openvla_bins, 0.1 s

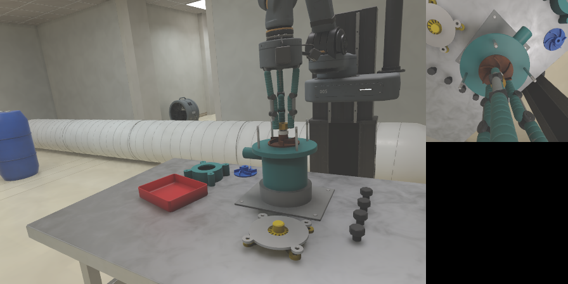R 178 -49 714, 10 97 24, -78 -7 62, 26. Camera 1104, -9 -97 -23

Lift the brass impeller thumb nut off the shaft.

128 128 128 124 84 118 36
